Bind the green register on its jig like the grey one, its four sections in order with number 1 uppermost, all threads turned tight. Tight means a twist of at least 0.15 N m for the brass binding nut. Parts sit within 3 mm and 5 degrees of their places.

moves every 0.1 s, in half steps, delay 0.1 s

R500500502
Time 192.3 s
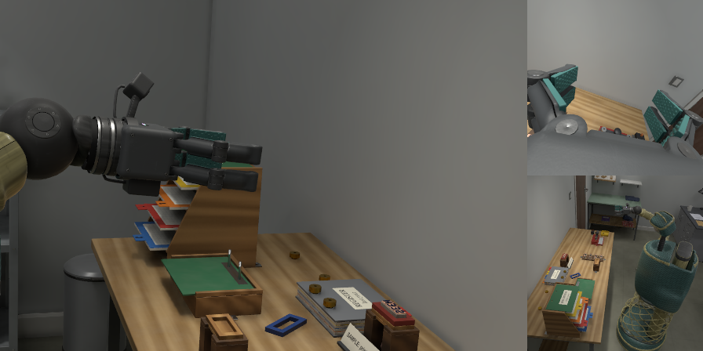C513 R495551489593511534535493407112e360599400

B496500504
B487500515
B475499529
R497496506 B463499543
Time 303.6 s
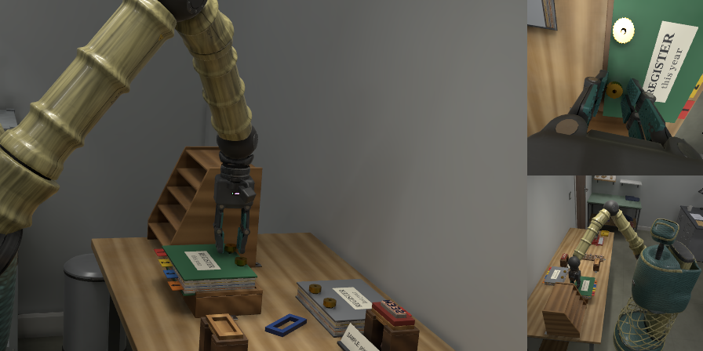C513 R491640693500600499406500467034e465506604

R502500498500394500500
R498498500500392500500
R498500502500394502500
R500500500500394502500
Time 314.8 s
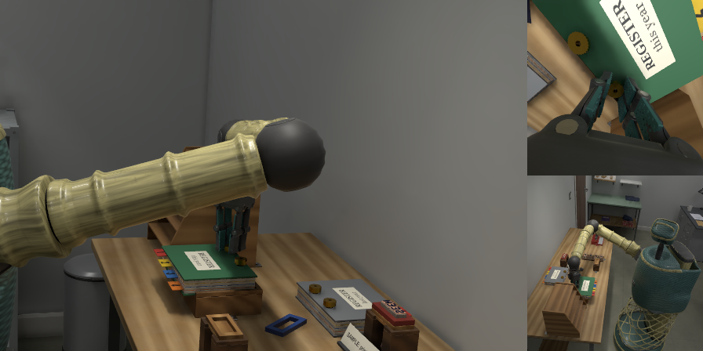C513 R491640693500600500417500556023e513565576

R498500500500562500500
R498500500500594500500e492478503
R498500500498606500500
R498500500500608500500
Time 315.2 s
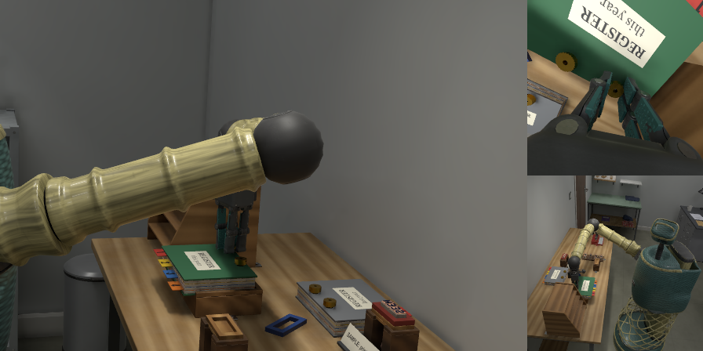C513 R491640693500600500454500589022e512562576

R498500500500608500500
R498500500500608500500
R498500500500608500500e487472504
R498500502500608500500
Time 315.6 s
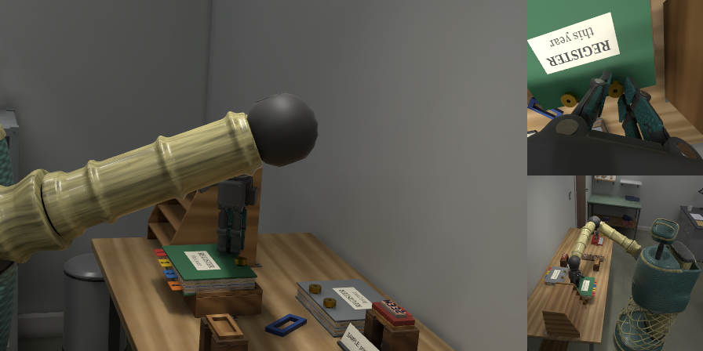C513 R491640693500600500532500595022e509556577

R500500502500608500500
R500500502500608500500
R500500502500608500500
R500500500500608500500
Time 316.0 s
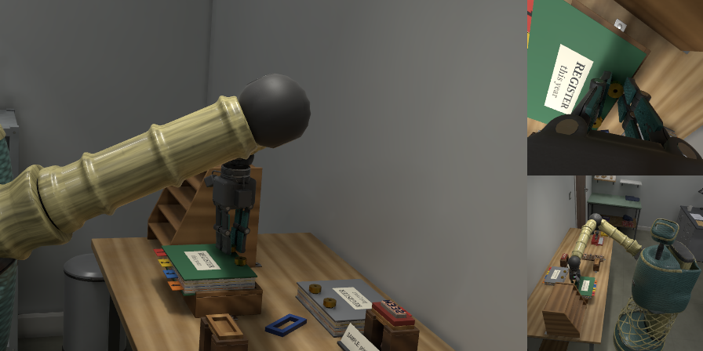C513 R491640693500600501590500543022e505549578

R500500502498608500500
R500500502498608500500
R500500500500608498500
R502500500500608498500
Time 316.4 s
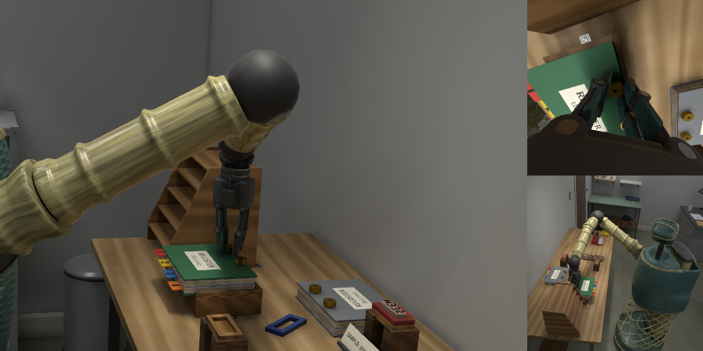C513 R491640693499600500593501464022e500540581

R502500500498608498500
R502500500498608498500
R500500500500606498500
R500500500498608498500
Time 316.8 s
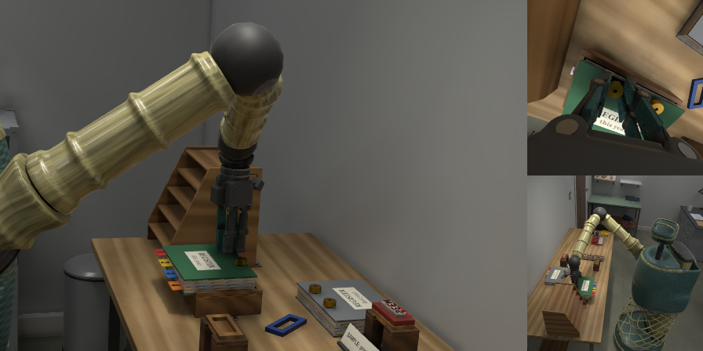C513 R491640693500600500539501408022e494530584

R500500498498608500500
R500500498498608500500
R500500498498608498500
R500500498498608498500
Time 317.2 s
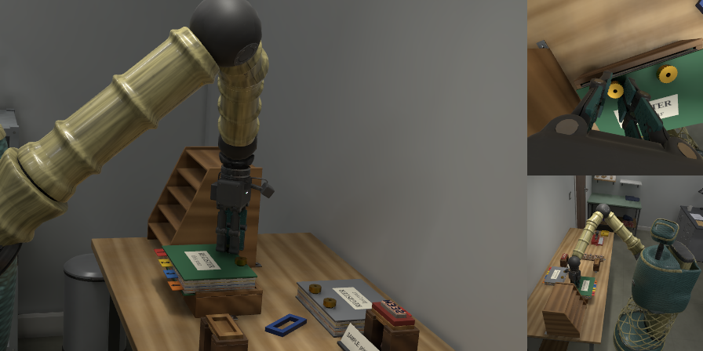C513 R491640693500600501452501412022e481517592

R500500498498606500500
R500500498498608500500
R500502498498608500500
R500500498496588499500
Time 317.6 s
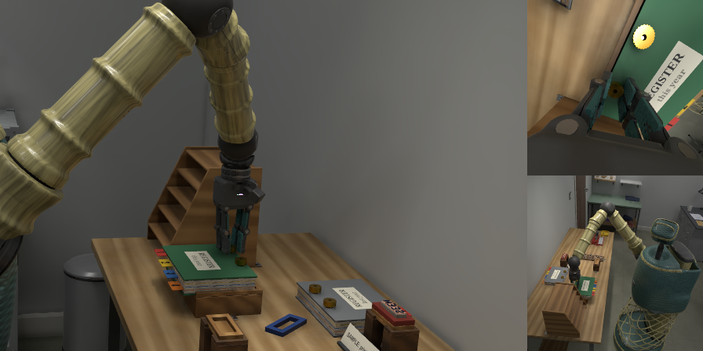C513 R491640693500600501407500464022e472510598

R500500498496546499500
hold
hold
R500500500500500500500
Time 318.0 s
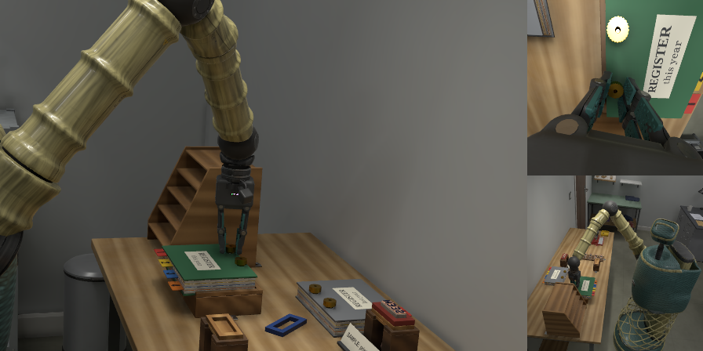C513 R491640693500600500400500494022e464506604

hold
hold
hold
R500500500500500500500
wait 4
R500500500500500500512
hold
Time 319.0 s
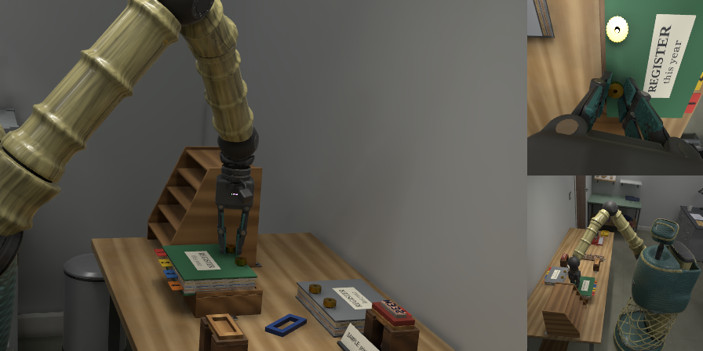C513 R491640693500600500400500495022e464505604

hold
hold
R498500500500474500500
R498500500500430500500
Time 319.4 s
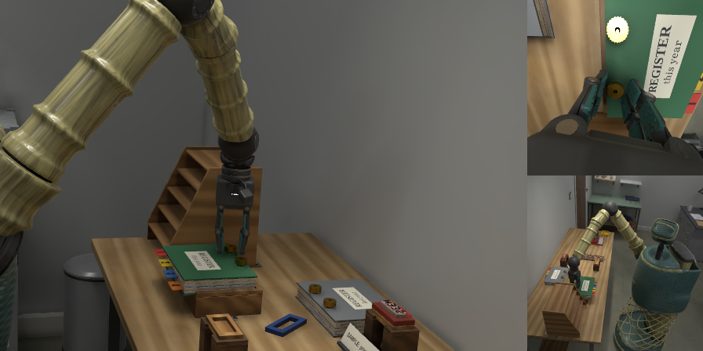C513 R491640693500600500400500495034e464506604

R500500498500400500500
R500502498500394500500
R500500500500392500500
R500500502500392500500
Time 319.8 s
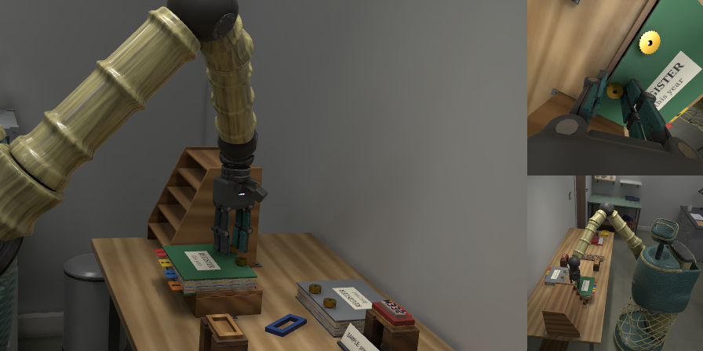C513 R491640693500600500429500429034e479515594

R500500500500392500500
R500500500500392502500
R498500502500392502500
R498500502502392502500
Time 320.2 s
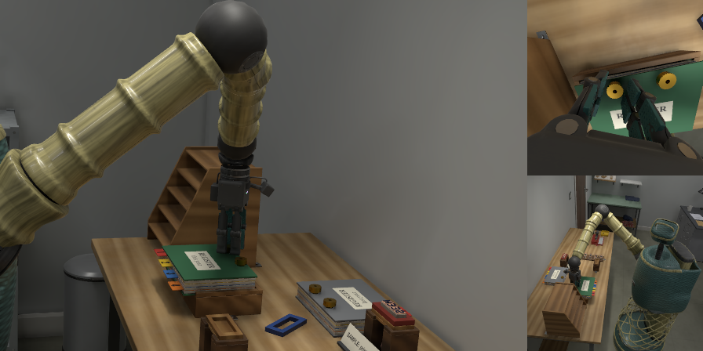C513 R491640693500600500503500400034e491527587

R500500500502392500500
R500500498500394500500
R498502500500392500500
R500502502500392500500
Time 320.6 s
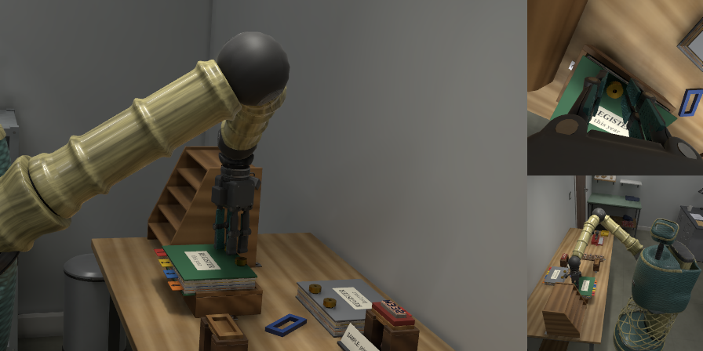C513 R491640693500600500567500426034e497535582

R500500500500392500500
R500498500500392502500
R498500502500392502500
R500500502500392500500
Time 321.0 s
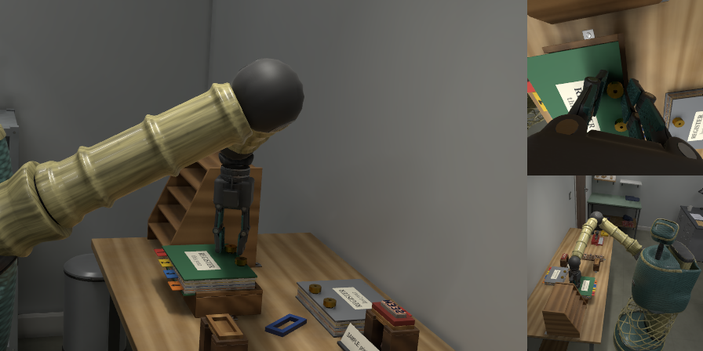C513 R491640693500600500600500497034e503544579

R500500502500392500500
R498500500500392500500
R500500500500392500500
R500500500500392500500
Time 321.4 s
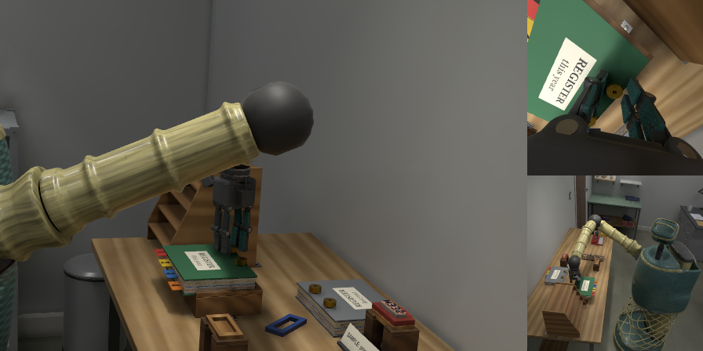C513 R491640693500600500572500570034e507552577

R498500502500392500500
R498500502500392500500
R500500500500392500500
R500500500500394500500
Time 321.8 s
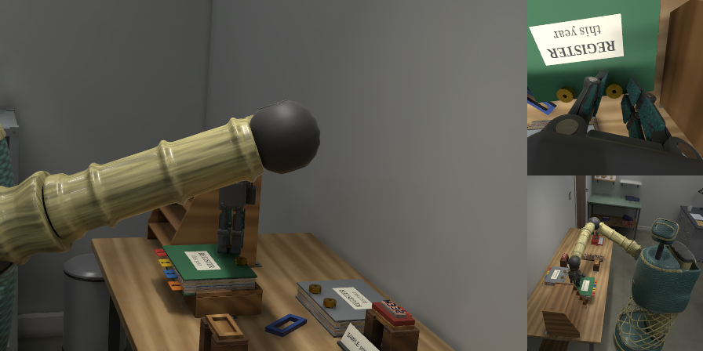C513 R491640693500600500499500600034e510559577

R500500500500398500500
R498500502498398500500
R498500502500412500500
R500500502500452500500
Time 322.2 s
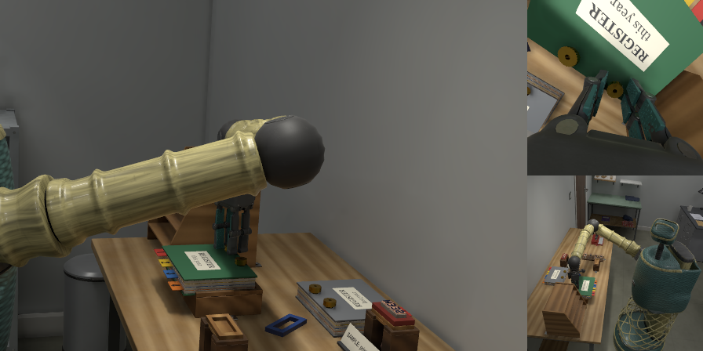C513 R491640693500600500423500564034e513566576

R500500500500486500500
hold
R498500500500500500466
hold
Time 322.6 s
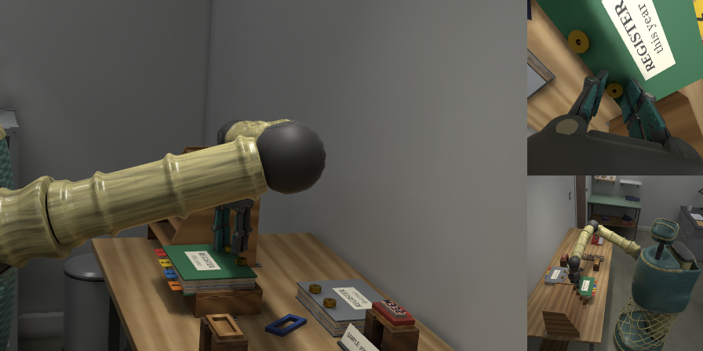C513 R491640693500600500416500554034e513566576

hold
hold
hold
hold
R500500500500518500500
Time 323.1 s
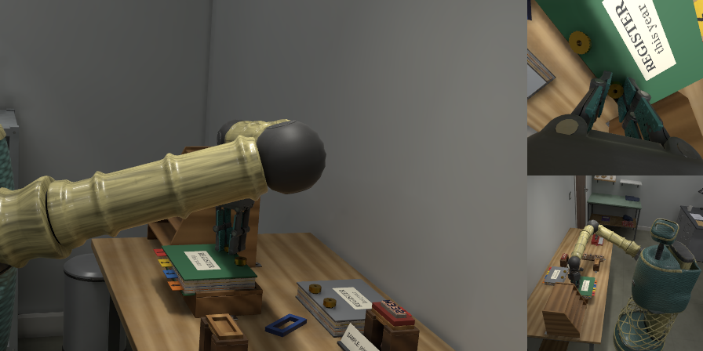C513 R491640693500600500416500554022e513566576

R500500500500558500500
R500500500500592500500
R500500500500606500500e492478503
R500500502500608500500
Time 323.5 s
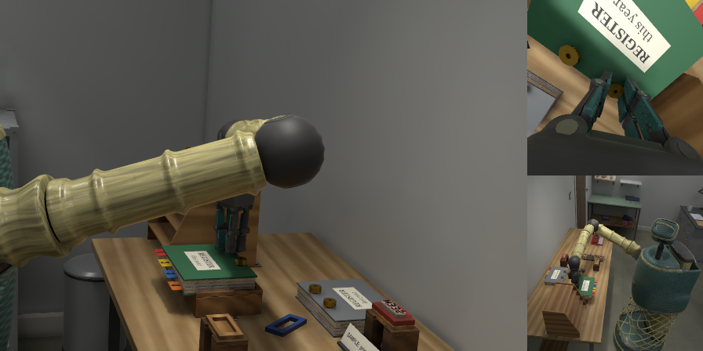C513 R491640693500600500442500581022e512563576

R500500502500608500500
R500500500500608500500
R500500500500608500500
R500500500500608500500
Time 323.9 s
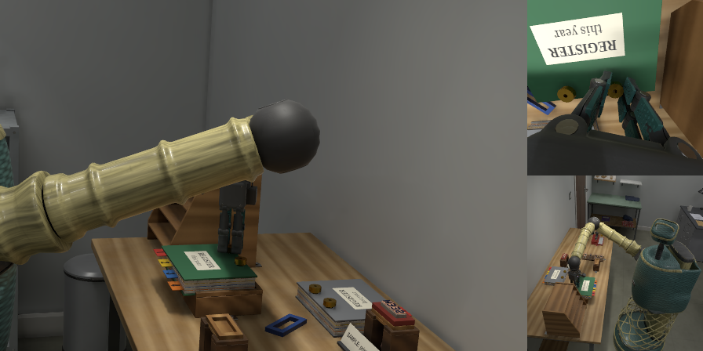C513 R491640693500600500528500596022e509556577

R500500500500608500500
R500500500498608500500
R500500500498608500500
R500500500500608500500e483468508
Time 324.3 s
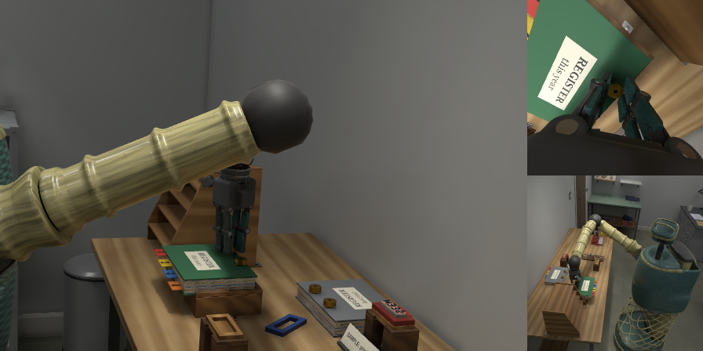C513 R491640693500600500583500555022e506550578

R500500500500608500500
R500500500500608500500
R500500500498606500500
R500500500498608500500
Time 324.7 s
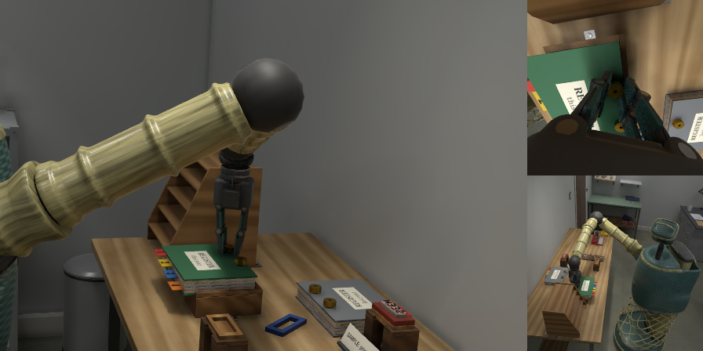C513 R491640693500600501595500469022e500540581

R500500500498608498500
R502500500498608498500
R502500500498608498500
R500500500498608498500
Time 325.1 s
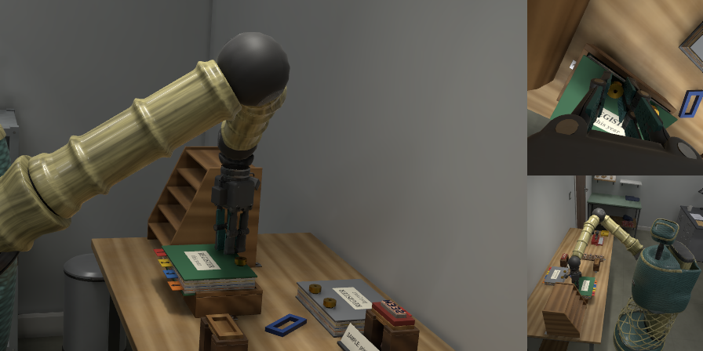C513 R491640693500600501552501415022e495532583

R500500500498608498500
R500500498498608500500
R500502498498606500500
R500502498498606500500
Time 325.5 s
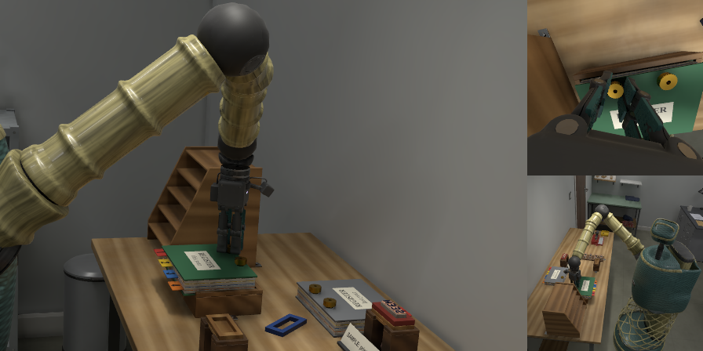C513 R491640693500600501475501403022e486522589

R500502498498608500500
R500502498496608499500
R500502498496608499500
R500502500498592500500
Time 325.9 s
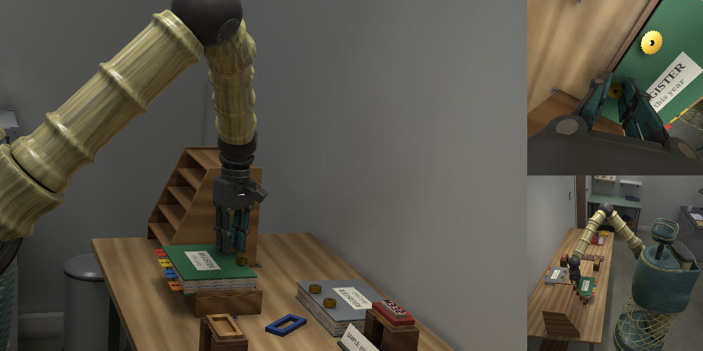C513 R491640693500600501413500451022e474512597

R500500500498550500500
hold
hold
R500500498500500500512
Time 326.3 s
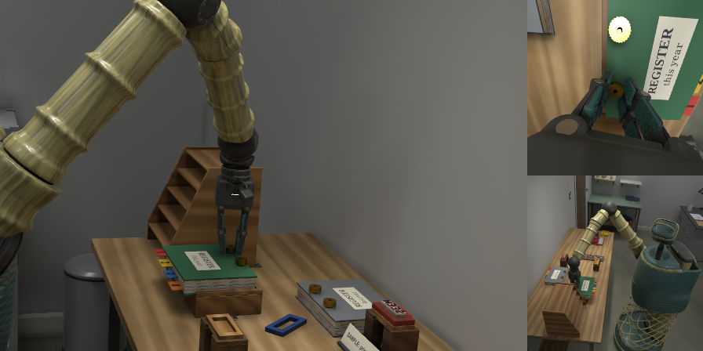C513 R491640693500600500400500491022e467507602

hold
hold
hold
R498500502498496500500
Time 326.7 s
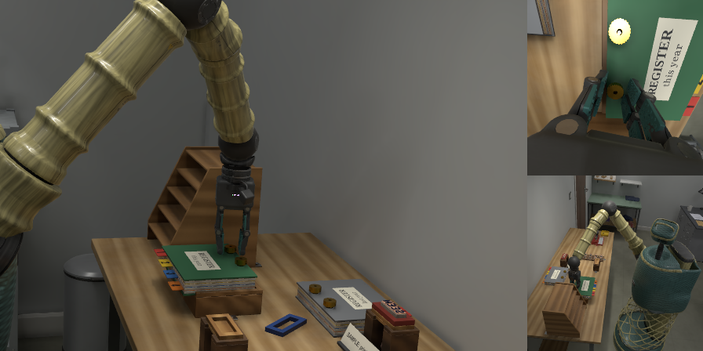C513 R491640693500600500400500491035e467507602

R498500502498462500500
R500500502500420500500
R502500498502398500500
R500502498502392500500
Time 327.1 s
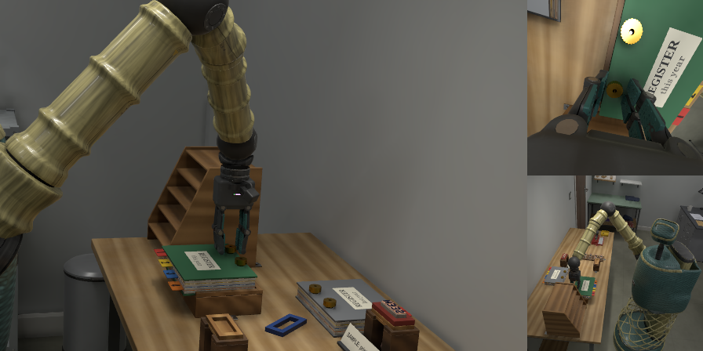C513 R491640693500600499407500463035e472510599

R498500500500392500500
R498500502500392500500
R500500502500392502500
R500500500500392502500
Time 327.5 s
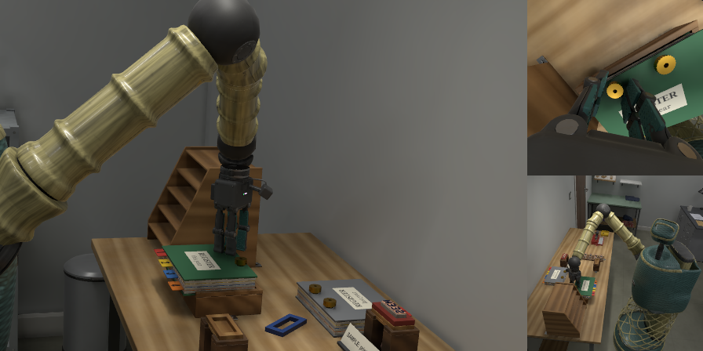C513 R491640693501600500462500407035e485521590

R500500500500390500500
R498500500500392500500
R498500500500394500500
R500500500500392502500
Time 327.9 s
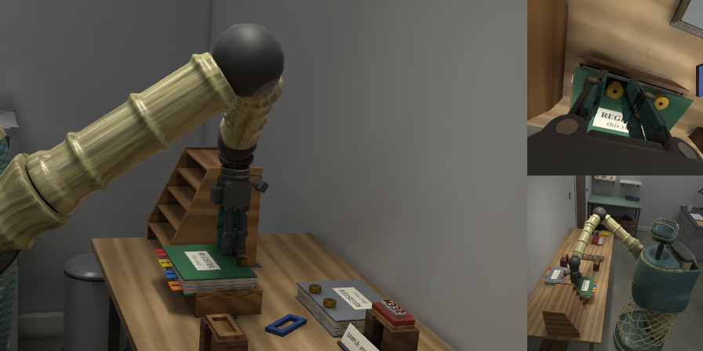C513 R491640693500600500549500413035e497534583

R500500500500390502500
R500500502500392500500
R500500502500392500500
R498500500500392502500
